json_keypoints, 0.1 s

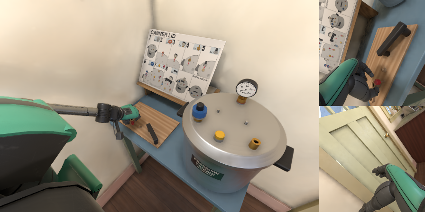R 365 -452 282, 96 22 -16, 23 -97 6, 96, tips 15 -12 123, 21 106 124, 4 106 125, -13 107 122, -28 104 102. L 389 488 58, 16 39 -91, -93 37 0, 16, tips 15 -25 124, 15 -69 125, 6 -43 74, -10 -40 66, -21 -39 60. Base. Head 38 38. Camera 121 53 605, 55 48 -69, 61 -79 -7
{"right": {"points": [249.4, -477.9, 301.9, 351.5, -395.4, 278.5, 378.2, -508.1, 285.7], "thumb": [14.9, -12.0, 123.1], "index": [21.1, 105.6, 124.2], "middle": [3.9, 106.3, 125.3], "ring": [-12.5, 106.7, 121.6], "little": [-28.1, 104.4, 102.2]}, "left": {"points": [369.7, 441.3, 166.2, 372.1, 495.2, 57.5, 405.9, 481.6, 57.6], "thumb": [14.8, -24.5, 124.4], "index": [15.0, -68.8, 125.2], "middle": [6.5, -43.2, 73.9], "ring": [-9.6, -39.8, 66.2], "little": [-21.2, -39.0, 59.7]}, "base": [0.0, 0.0, 0.000], "head": [0.659, 0.661]}

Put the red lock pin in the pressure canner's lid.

{"left": {"points": [371.2, 442.6, 155.9, 373.8, 496.5, 47.2, 407.5, 482.9, 47.3], "thumb": [14.8, -24.5, 124.7], "index": [14.5, -69.1, 125.4], "middle": [6.4, -43.2, 74.0], "little": [-21.1, -39.0, 59.8]}, "base": [0.1, 0.0, 0.000]}
